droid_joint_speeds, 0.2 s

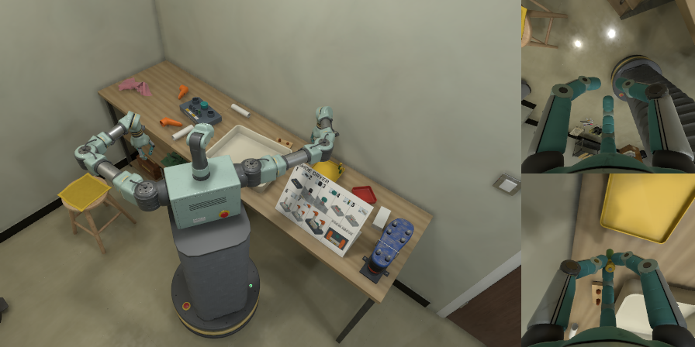R joints 85 88 -87 65 -124 103 16, 341 -731 123, 4 -6 -100, -33 94 -7, 7, tips 0 -9 146, 12 7 146, -10 5 146. L joints 89 42 -88 94 -122 108 -60, 525 220 136, -2 -6 -100, 22 -97 6, 26, tips 0 21 146, 18 -10 147, -18 -10 147. Torso joints 345. Base. Camera -835 99 1429, 61 -25 -75, -33 -94 5

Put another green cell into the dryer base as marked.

[0.17, -0.19, 0.14, 0.30, -0.28, 0.52, 0.16, 0.92, 0.000, 0.000, 0.000, 0.000, 0.000, 0.000, 0.000, 0.000, 0.000, 0.00, 0.00, 0.00, 0.01, 0.00, 0.00, 0.01, 0.82, 0.000, 0.000, 0.000, 0.000, 0.000, 0.000, 0.000, 0.000, 0.000, 0.000, 0.000, 0.000, 0.00]
